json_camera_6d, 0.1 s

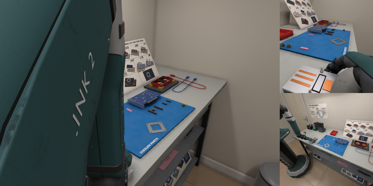R -95 232 574, -47 55 69, 64 -32 69, 65, tips 15 8 124, 22 87 126, 5 88 125. Base. Camera 478, 2 -90 -43
{"arm": {"position": [-0.095, 0.232, 0.574], "rotation": [-0.602, -0.773, 0.201, 0.644, -0.321, 0.695], "gripper": 0.065, "thumb": [0.015, 0.008, 0.124], "index": [0.022, 0.087, 0.126], "middle": [0.005, 0.088, 0.125]}, "base": [0.000, 0.000, 0.000]}

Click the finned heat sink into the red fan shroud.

{"arm": {"position": [-0.095, 0.232, 0.574], "rotation": [-0.600, -0.775, 0.199, 0.642, -0.318, 0.697], "gripper": 0.051, "thumb": [0.016, 0.012, 0.124], "index": [0.022, 0.085, 0.126], "middle": [0.005, 0.087, 0.125]}, "base": [0.000, 0.000, 0.000]}
